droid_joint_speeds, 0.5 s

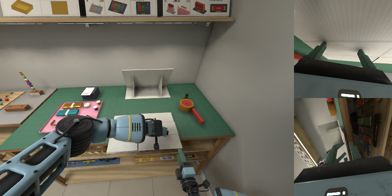R joints 35 44 -87 111 -63 -77 20, 393 -196 27, 99 0 -13, -13 0 -99, 40. L joints 87 -3 -109 68 46 -53 73, 543 -98 29, 51 -18 -84, 34 94 0, 99. Torso joints 490. Base. Camera 135 -5 625, 78 -4 -62, -6 -100 0

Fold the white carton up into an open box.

[-0.03, -0.14, -0.02, -0.35, -0.28, -0.04, 0.26, 0.64, 0.00, 0.00, 0.00, 0.00, 0.00, 0.00, 0.00, 0.10, 0.000, 0.000, 0.000, 0.000]
